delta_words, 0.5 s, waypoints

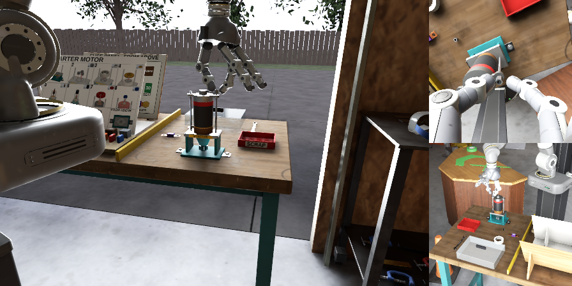R 9 119 813, 0 100 0, 78 0 -62, 17, tips 0 -21 176, 30 125 157, 0 19 178, -30 125 157. Base. Camera 329, 0 34 94, 100 -1 0

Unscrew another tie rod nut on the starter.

R left 1 down 1 cw 57 close 2t500502500i500500500m500497500r500500500 B500500500
